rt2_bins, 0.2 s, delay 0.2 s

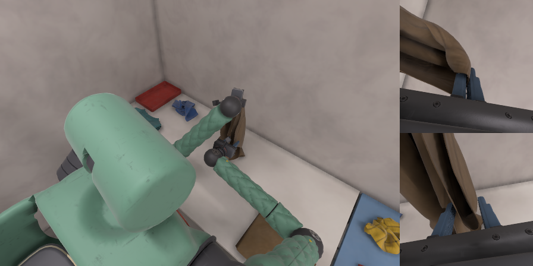R 728 152 227, 95 6 -29, 6 -100 0, 42. L 793 193 465, 85 30 -42, 40 14 91, 4. Base. Camera 19 -218 1124, 52 45 -73, 65 -76 0

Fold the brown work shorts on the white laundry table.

0 128 128 128 128 128 128 190 128 128 128 128 128 128 250 128 128 128
